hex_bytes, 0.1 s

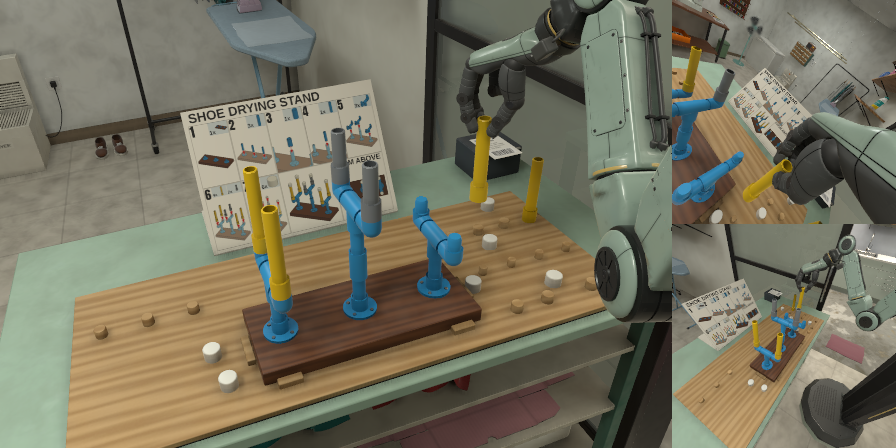R 214 368 814, -6 99 9, -62 -10 78, 10, tips 20 44 147, 32 72 149, 7 73 149, -13 51 68. Base. Camera 695, -3 55 83, 100 6 0

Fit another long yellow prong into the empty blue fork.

9067A679D80180D7DCFFF800800800800800800800800800800800800800800800
